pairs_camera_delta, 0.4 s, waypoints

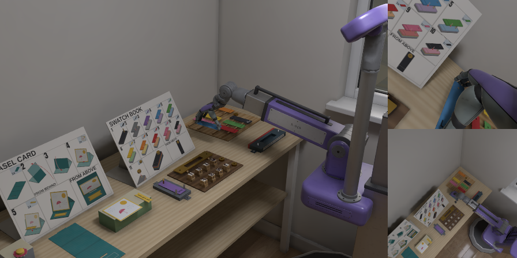R 64 -17 2345, 3 90 43, -79 -25 56, 93, tips 15 -20 118, 21 110 115, 4 110 122, -13 112 115, -28 100 100. Base. Camera 1135, 0 -90 -45

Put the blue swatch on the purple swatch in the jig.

position x=+12 y=+43 z=-99 rotation rx=-1.0 ry=+0.8 rz=-1.1 thumb thumb_x=-2 thumb_y=+4 thumb_z=+1 index index_x=+0 index_y=-4 index_z=+1 middle middle_x=+0 middle_y=-9 middle_z=+2 ring ring_x=+0 ring_y=+0 ring_z=+0 little little_x=+0 little_y=+0 little_z=+0 | base forward=+0 left=+0 turn_left=+0.0
